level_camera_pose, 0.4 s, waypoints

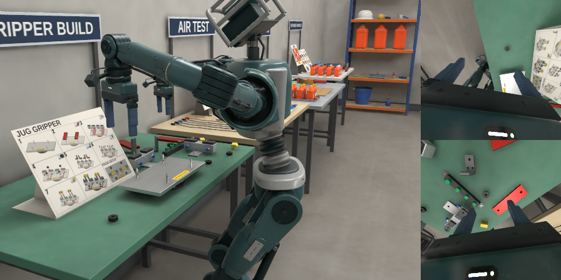R -224 404 1957, 0 100 -2, -57 2 82, 70. L -235 263 1063, 0 100 0, -65 0 76, 110. Base. Camera 578, 0 27 96, 100 0 0
R444601739500600498443502582070 L441566516500600500435500576110 B500500500

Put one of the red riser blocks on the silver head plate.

R444614753500600498497502600070
